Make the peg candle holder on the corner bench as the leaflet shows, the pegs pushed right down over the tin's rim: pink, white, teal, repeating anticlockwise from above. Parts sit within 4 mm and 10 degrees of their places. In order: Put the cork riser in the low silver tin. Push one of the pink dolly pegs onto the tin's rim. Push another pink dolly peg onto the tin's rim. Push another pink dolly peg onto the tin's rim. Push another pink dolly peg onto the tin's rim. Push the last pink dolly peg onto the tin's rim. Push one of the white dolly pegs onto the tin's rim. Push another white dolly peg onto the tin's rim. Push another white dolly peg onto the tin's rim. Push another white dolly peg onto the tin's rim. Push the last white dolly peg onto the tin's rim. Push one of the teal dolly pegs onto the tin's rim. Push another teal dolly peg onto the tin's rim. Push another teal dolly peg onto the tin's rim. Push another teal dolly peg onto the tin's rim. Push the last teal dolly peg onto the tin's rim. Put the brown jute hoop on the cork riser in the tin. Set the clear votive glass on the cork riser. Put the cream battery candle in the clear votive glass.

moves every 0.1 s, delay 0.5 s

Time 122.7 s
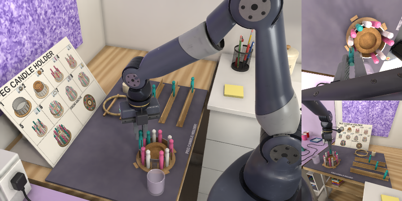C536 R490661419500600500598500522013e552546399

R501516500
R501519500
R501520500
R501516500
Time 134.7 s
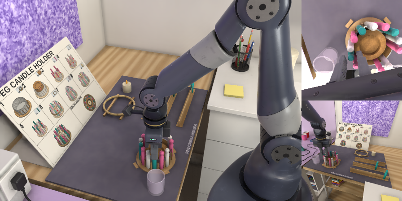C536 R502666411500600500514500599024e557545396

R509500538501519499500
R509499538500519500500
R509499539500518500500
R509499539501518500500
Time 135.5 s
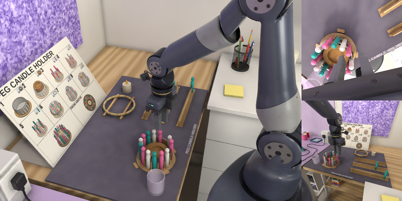C536 R508663440500600499561500580030e559545406

R509501536501518500500
R508501536501518500500
R508501536500519500500
R508501535500519500500
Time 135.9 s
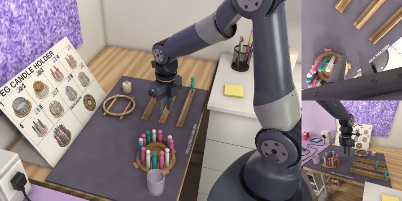C536 R511663457500600499580501560030e558548414

R508501535501518500500
R508501535501518500500
R508502535500518500500
R508502535500518500500
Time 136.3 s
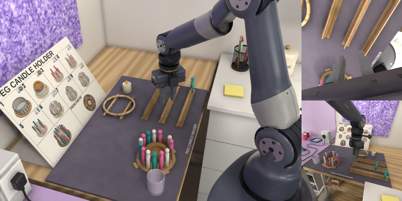C536 R514664473500600500594500535030e557551422

R508501535500518500500
R508501535501518500500
R508501534501518500500
R507501528500515500500
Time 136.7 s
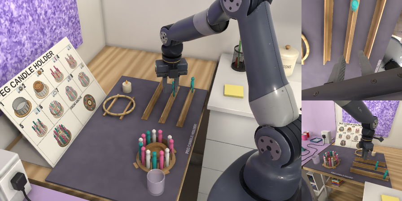C536 R517665489500600500600500508030e556556431

R505500519500510500500
R503500510501506500500
R502499504
hold
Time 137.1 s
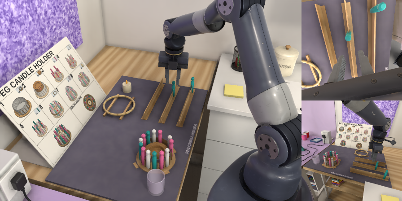C536 R520666504500600500598500481030e556562441

hold
hold
hold
R500500499
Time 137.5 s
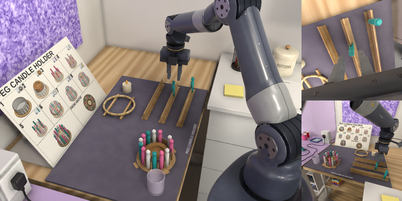C536 R521666510500600500595500470030e556565444

hold
R500499499
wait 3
R501507499
R502515499
R502520499
R501520499
R500514499
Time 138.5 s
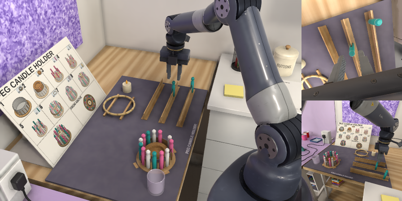C536 R521666510500600500596500471030e556565444

R500506500
hold
hold
R501499499500500500480
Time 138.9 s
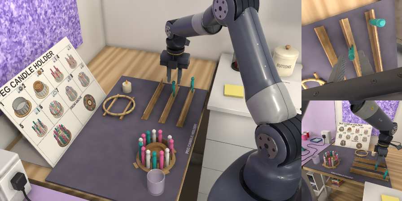C536 R521673510500600500596500471030e555568446

hold
hold
hold
hold
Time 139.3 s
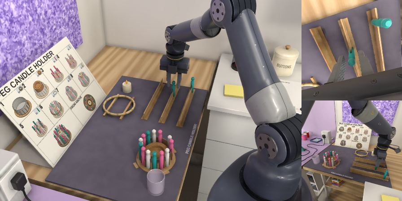C536 R521676510500600500596500471030e554568447

hold
R501498499500500500497
R501491499500500500497
R501481499500500500506
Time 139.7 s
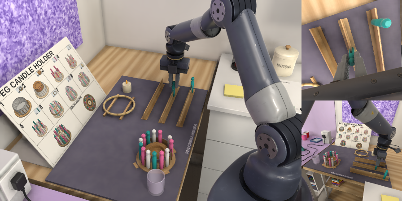C536 R521676510500600500596500471013e554568447

R501467500500501500500
R501457498
R500453492
R499457482500501500500
R497473467500502500500
R496490452
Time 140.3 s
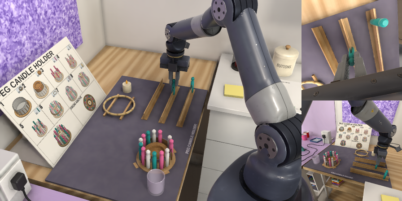C536 R521670510500600500596500470013e556565444

R495499445499501500500
R495500445
R496500446499502500500
R496500446
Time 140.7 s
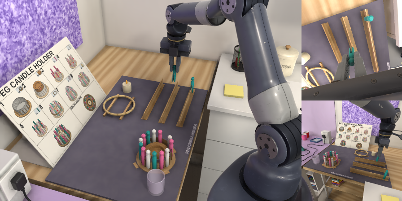C536 R521651502500600501595500468013e559556434

R495500445500501500500
R495500445500501500500
R496500446499502501500
R496500446
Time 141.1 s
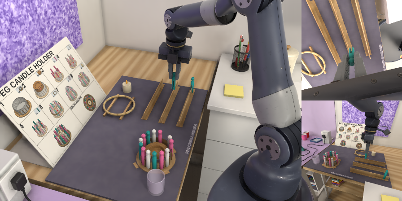C536 R519651481500600500594500467013e562548419

R495500446499501500500
R495500446
R495500446499502500500
R496501449
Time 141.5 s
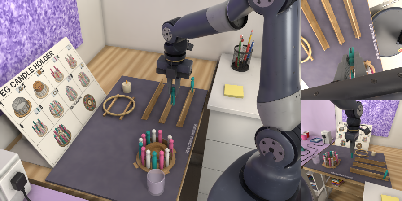C536 R517651457500600501594500465013e567543405

R496511457
R497521469499501500500
R498524484499502500500
R499520495
